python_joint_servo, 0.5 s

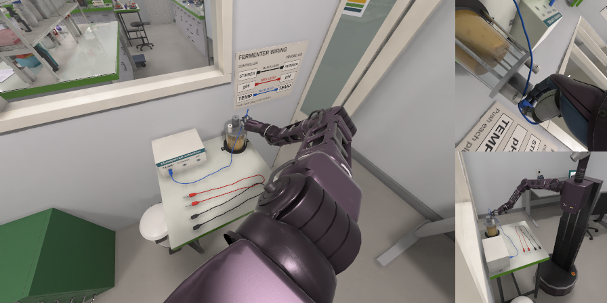R joints 24 82 -78 69 -102 -54 107, 445 -585 210, 80 -60 -4, 60 80 -2, 8, tips 12 29 104, 18 49 105, 5 49 106, -9 36 47, -18 35 42. Torso joints 768. Base. Head -48 51. Camera 103 -63 703, 42 -47 -78, -74 -67 0
arm.servo_j([0.418, 1.434, -1.363, 1.198, -1.784, -0.938, 1.876])
arm.gripper.move(0.008)
arm.move_thumb(0.012, 0.029, 0.104)
arm.move_index(0.018, 0.049, 0.105)
arm.move_middle(0.005, 0.049, 0.106)
arm.move_ring(-0.009, 0.036, 0.047)
arm.move_little(-0.018, 0.035, 0.042)
torso.move(0.768)
base.move(0.000, 0.000, 0.000)
head.move(-0.835, 0.884)

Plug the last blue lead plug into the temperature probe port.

arm.servo_j([0.421, 1.456, -1.358, 1.229, -1.775, -0.932, 1.866])
arm.gripper.move(0.000)
arm.move_thumb(0.017, 0.065, 0.083)
arm.move_index(0.017, 0.030, 0.096)
arm.move_middle(0.004, 0.030, 0.094)
head.move(-0.833, 0.883)
